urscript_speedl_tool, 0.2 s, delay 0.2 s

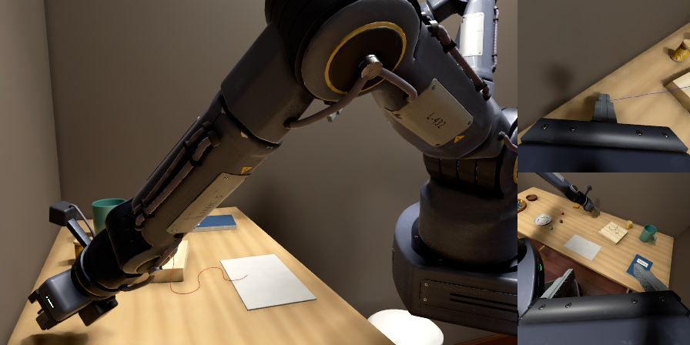R 125 17 984, -56 64 -52, -75 -13 65, 110. L -291 290 509, -70 64 31, 41 0 91, 0. Camera 1119, 0 17 99, 100 0 0

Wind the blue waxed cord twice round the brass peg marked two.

speedl(in_tool([0.000, 0.000, 0.000, 0.00, 0.00, 0.00]), a=5) # right
rq_move(0) # right
speedl(in_tool([-0.003, 0.002, 0.001, 0.00, 0.00, 0.00]), a=5) # left
rq_move(255) # left
